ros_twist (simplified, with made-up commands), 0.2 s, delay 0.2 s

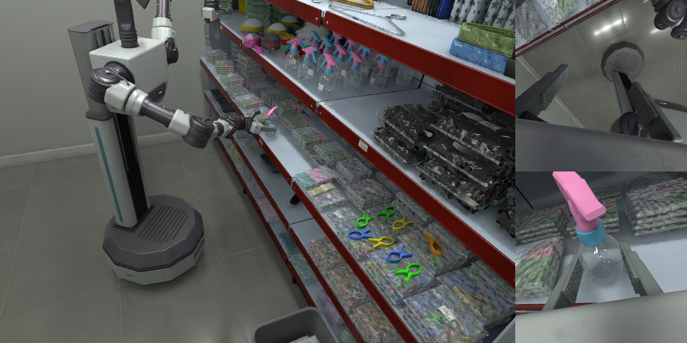R 572 290 803, 68 66 -31, 70 -71 0, 58. L 251 349 1166, 0 0 -100, 0 -100 0, 104. Camera 879 -1138 1592, -20 78 -59, 96 28 4

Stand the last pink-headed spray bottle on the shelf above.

right_twist: {linear: {x: -0.080, y: -0.014, z: 0.200}, angular: {x: 0.00, y: 0.00, z: 0.29}}
right_gripper: {position: 0.053}
left_twist: {linear: {x: 0.000, y: 0.000, z: 0.000}, angular: {x: 0.00, y: 0.00, z: 0.00}}
left_gripper: {position: 0.104}
